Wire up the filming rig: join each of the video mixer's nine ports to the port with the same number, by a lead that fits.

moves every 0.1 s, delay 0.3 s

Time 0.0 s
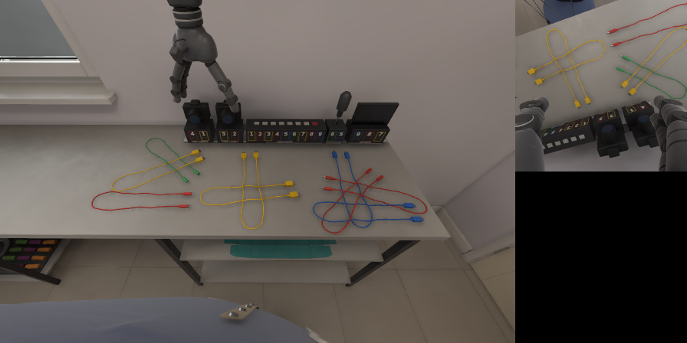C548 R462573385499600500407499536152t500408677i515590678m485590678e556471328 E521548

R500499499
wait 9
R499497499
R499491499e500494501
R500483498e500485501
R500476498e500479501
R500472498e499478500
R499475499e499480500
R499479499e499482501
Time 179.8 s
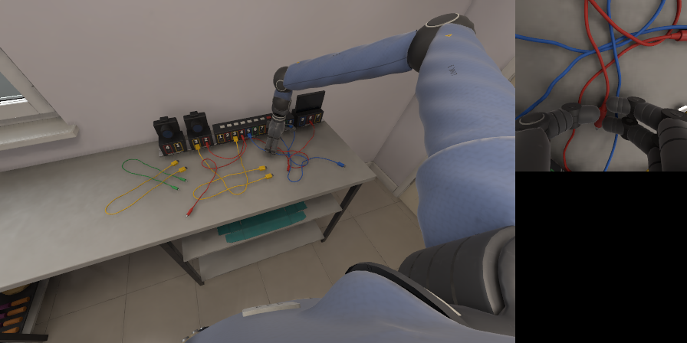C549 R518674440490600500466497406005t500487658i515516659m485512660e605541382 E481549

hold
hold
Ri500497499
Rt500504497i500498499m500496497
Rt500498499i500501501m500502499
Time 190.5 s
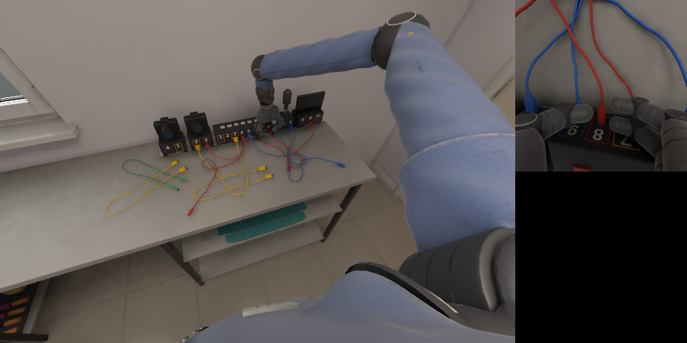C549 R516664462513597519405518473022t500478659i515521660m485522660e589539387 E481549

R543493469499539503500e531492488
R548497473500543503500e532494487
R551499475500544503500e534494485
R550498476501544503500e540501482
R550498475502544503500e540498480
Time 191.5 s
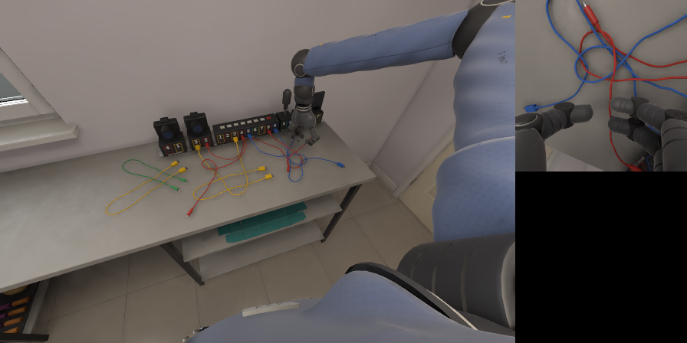C549 R559656433515599502445506583021t500478659i515521660m485521660e628530369 E481549

R547506476504543500500e537515471
R543512478504540499500
R531513483502531498500
R519511489501521499500
R512510493501516499500e510520492
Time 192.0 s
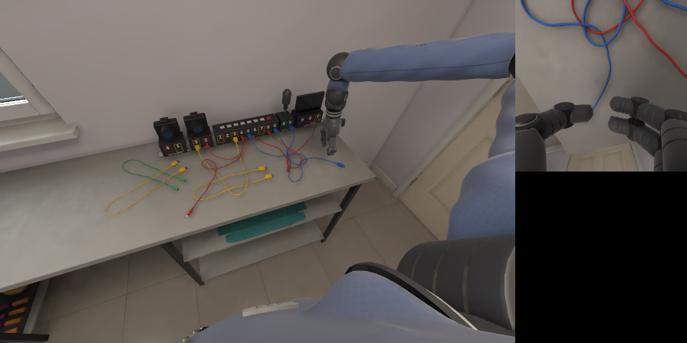C549 R585659421513599498521500598021t500478659i515521660m485521660e650537352 E481549

R510507494501511499500e510524492
R506503495501505499500
hold
hold
R499498499500500500500
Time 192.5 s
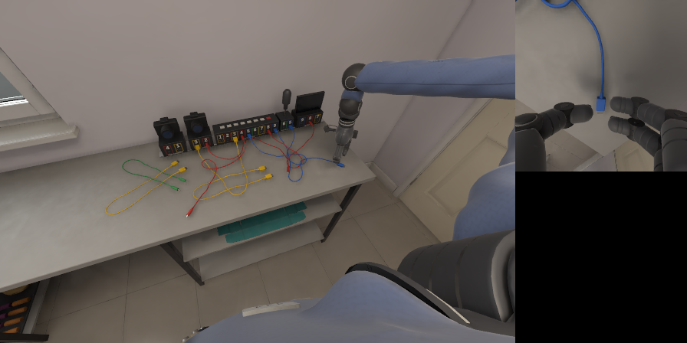C549 R595665416513599495553497585021t500478659i515521660m485521660e656545347 E481549

R499507499
R499522499500500499500
R499529499500499499500
R499523499
R498513498
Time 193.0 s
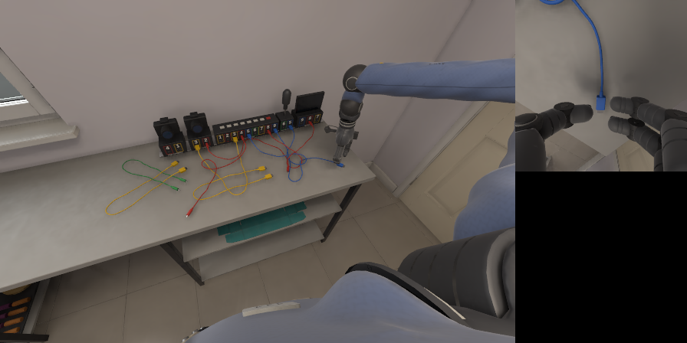C549 R595667416513599495553497585021t500478659i515521660m485521660e654547349 E481549

hold
R499499498
hold
hold
Rt500505500i500496501m500495500
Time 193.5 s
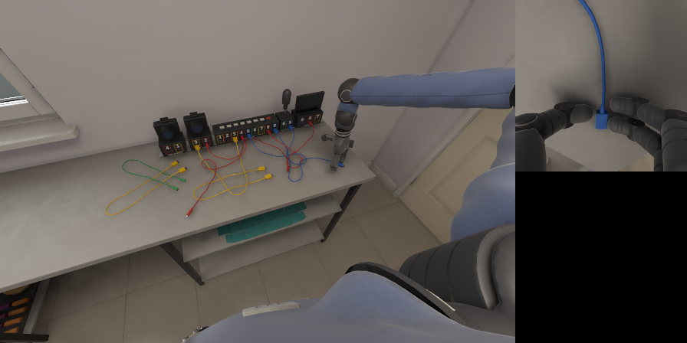C549 R594676416514599496553496585021t500478659i515521659m485521660e653550350 E481549

hold
Ri500496501m500494500
Rt500499500i500496501m500499500
Ri500496501
Ri500496501m500500499
Ri500496501
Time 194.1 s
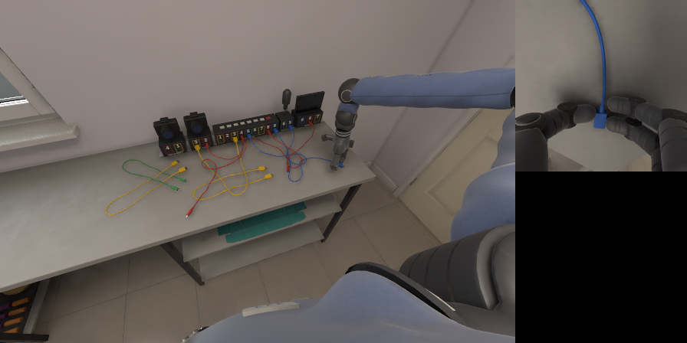C549 R594676416514599496553496585013t500482659i515517659m485517661e653550350 E481549

Ri500496501
Ri500496501
Ri500496501
Ri500496501
Ri500495501
